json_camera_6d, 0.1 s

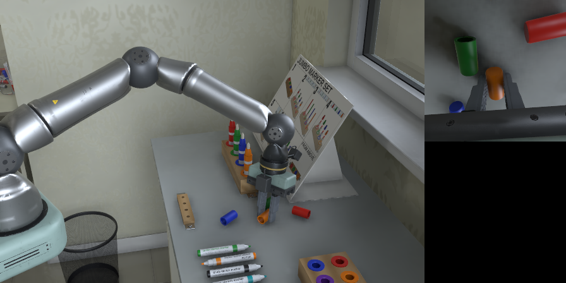R 135 182 1279, -9 94 33, 76 28 -58, 22. Base. Camera 763, -2 -89 -46
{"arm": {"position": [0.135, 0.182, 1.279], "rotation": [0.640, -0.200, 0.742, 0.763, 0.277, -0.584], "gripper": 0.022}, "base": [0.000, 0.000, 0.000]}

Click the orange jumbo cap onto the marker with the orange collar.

{"arm": {"position": [0.134, 0.177, 1.277], "rotation": [0.641, -0.208, 0.739, 0.763, 0.275, -0.585], "gripper": 0.000}, "base": [0.000, 0.000, 0.000]}
